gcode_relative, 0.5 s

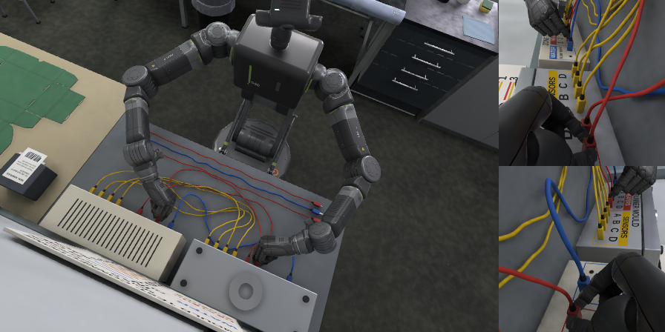R 702 -128 58, 71 3 -71, -1 100 4, 0, tips 17 36 124, 16 57 125, 7 45 64, -10 43 56, -22 42 51. L 700 227 58, 70 -16 -70, 5 98 -18, 0, tips 17 -37 123, 16 -58 126, 7 -45 63, -10 -43 57, -22 -41 52. Base. Camera 819 133 951, -42 -6 -90, -39 91 12

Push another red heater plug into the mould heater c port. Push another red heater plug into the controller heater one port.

T1 G91 G1 X8.7 Y-1.7 Z-0.9 A0.0 B0.0 C0.0 S0.0
T2 G91 G1 X9.1 Y2.2 Z-0.4
T2 M100 (middle) 0.1 0.6 -1.1
T2 M100 (little) -0.2 0.0 -1.0
M100 (base) -0.3 0.0 0.0
